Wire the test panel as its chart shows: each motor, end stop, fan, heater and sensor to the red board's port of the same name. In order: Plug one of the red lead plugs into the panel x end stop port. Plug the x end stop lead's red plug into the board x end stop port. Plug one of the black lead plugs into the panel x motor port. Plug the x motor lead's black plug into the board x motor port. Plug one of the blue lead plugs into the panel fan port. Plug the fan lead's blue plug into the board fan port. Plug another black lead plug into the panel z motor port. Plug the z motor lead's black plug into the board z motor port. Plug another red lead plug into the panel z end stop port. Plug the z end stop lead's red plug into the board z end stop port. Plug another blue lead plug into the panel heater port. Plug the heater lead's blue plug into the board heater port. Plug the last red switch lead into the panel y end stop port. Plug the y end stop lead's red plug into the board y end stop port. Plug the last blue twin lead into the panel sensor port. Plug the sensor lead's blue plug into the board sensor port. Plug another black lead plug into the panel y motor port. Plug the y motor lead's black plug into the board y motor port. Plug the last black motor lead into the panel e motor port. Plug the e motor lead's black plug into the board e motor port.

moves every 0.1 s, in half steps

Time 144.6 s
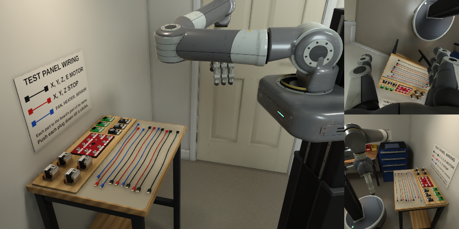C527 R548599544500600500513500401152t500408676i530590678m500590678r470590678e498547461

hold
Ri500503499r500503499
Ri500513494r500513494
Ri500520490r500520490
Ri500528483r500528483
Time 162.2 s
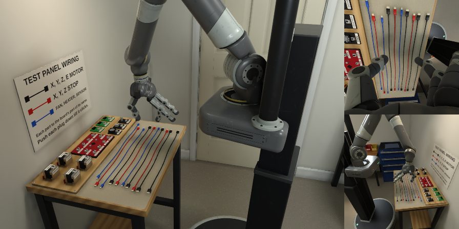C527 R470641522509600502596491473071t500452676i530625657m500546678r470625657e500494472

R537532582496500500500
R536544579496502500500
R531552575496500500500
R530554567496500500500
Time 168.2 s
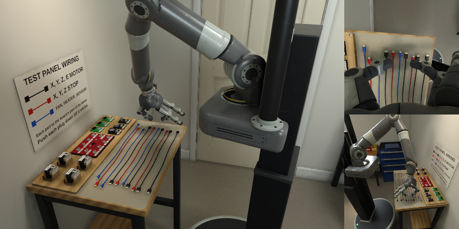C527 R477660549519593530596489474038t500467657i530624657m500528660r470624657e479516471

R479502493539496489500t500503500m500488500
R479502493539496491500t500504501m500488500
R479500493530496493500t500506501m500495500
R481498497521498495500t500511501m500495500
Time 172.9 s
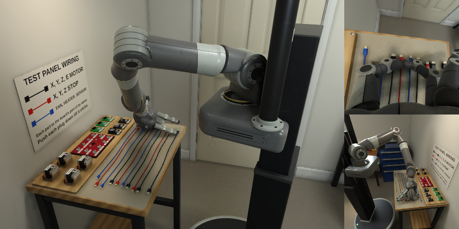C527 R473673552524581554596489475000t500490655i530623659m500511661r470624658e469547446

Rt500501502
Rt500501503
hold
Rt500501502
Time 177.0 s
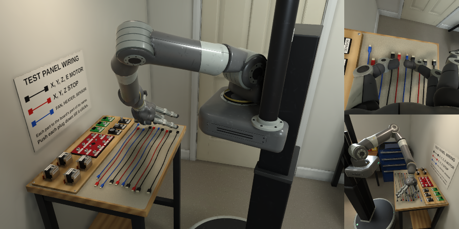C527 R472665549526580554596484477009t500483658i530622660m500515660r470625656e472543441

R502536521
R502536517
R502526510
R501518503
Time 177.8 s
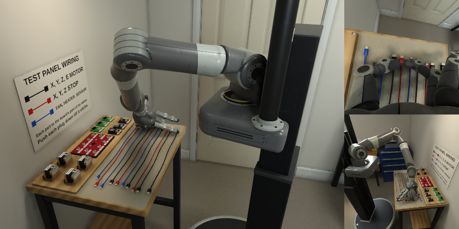C527 R472672553525580554596486477006t500485656i530622660m500515660r470625656e469548445

hold
Rt500496504
R502510501
R502514501t500495505
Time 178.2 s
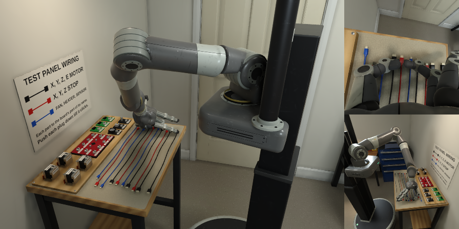C527 R472672552525580554596486477006t500486656i530622660m500515660r470625656e469548445

Rt500494505
hold
Rt500493506
Rt500492506
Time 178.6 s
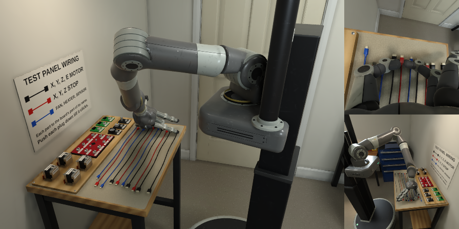C527 R472673552525580554596486477005t500486656i530622660m500515660r470625656e469548445

hold
Rt500491507
Rt500499505i500503497m500496500
Rt500502503m500495500
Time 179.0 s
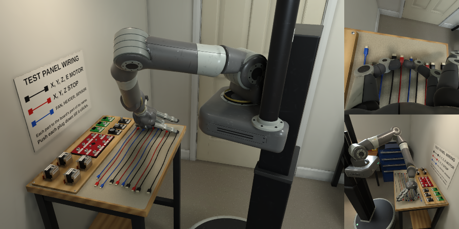C527 R472672552525580554596486477003t500486656i530621660m500513660r470625656e469548445

Rt500502502m500495500
Rt500498501m500498498r500500501
Rt500499501i500501499m500495497r500497503
Ri500499501r500494505
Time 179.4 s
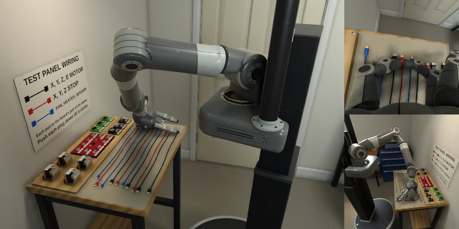C527 R472673552525580554596486477002t500487656i530620661m500513661r470624658e469548445

Ri500498502r500493506
Rr500492506
Ri500498501r500493506
Rt500501501m500493496r500494504
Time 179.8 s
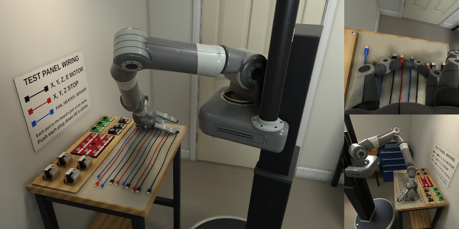C527 R472673552525580554596486477002t500487656i530617664m500513661r470616665e469548445

R504502500t500504499i500498501m500487493r500495504
R504494502t500508497i500493505m500481489r500495503
R504482502t500510495i500492505m500479487r500492505
R502472501t500509495i500492505m500482488r500492505e506480496
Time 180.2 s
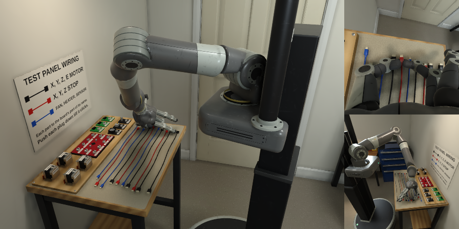C527 R473670553526580554596485477002t500487657i530610668m500512661r470608669e469547445

R500476500t500506497i500492505m500487492r500492505e506478496
R500484500t500504498i500492505m500490494r500492505
Ri500492505r500493504
Ri500492504
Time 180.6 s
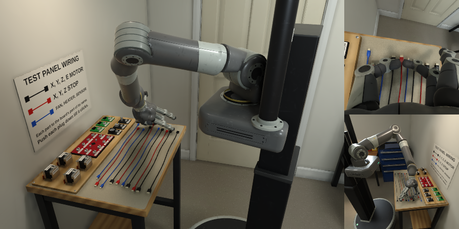C527 R473667552526580554596484477002t500486657i530601674m500512661r470600675e470544445

hold
hold
Ri500497501r500499500
R502498505
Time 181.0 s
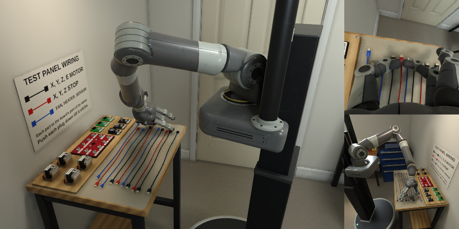C527 R473667552526580554596484477002t500486657i530596675m500512661r470598675e470544444

R508494524r500498500
R510488546t500505497r500497501
R508478563e490492546
R495466558497500501500e494484542
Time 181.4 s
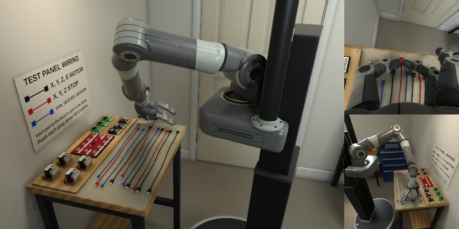C527 R474663563526580554596484477002t500486657i530595676m500512661r470595676e468543451

R469458513489500503500e507460526
R445454472480502508500
R438454455474504511500t500506497m500489493
R440460455469504513500t500507496m500487492
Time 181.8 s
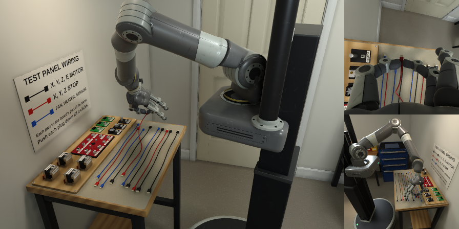C527 R463654557521589540597487478002t500486657i530595676m500512661r470595676e472530457

R438464459464504513500t500508495m500485491
R432468465465504511500t500509494m500483489
R424478472464504513500t500510494m500481488
R420490481462504512500t500511493m500480487
